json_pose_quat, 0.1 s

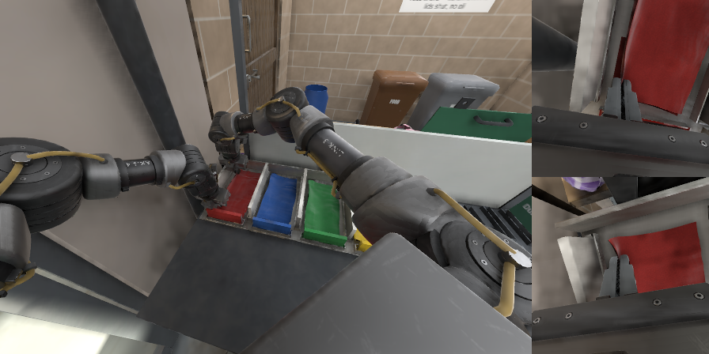R 716 -254 28, 29 -20 -94, -72 -69 -8, 2. L 582 -116 26, 29 -20 -94, -72 -69 -8, 2. Base. Head -32 43. Camera 121 -43 564, 62 -38 -68, -52 -85 0
{"right": {"position": [0.716, -0.254, 0.028], "rotation": [0.032, 0.903, -0.390, 0.177], "gripper": 0.002}, "left": {"position": [0.582, -0.116, 0.026], "rotation": [0.032, 0.903, -0.391, 0.177], "gripper": 0.002}, "base": [0.000, 0.000, 0.000], "head": [-0.551, 0.749]}

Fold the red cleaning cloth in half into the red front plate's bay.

{"right": {"position": [0.718, -0.252, 0.025], "rotation": [0.024, 0.903, -0.391, 0.178], "gripper": 0.000}, "left": {"position": [0.584, -0.114, 0.023], "rotation": [0.025, 0.902, -0.392, 0.178], "gripper": 0.000}, "head": [-0.549, 0.749]}
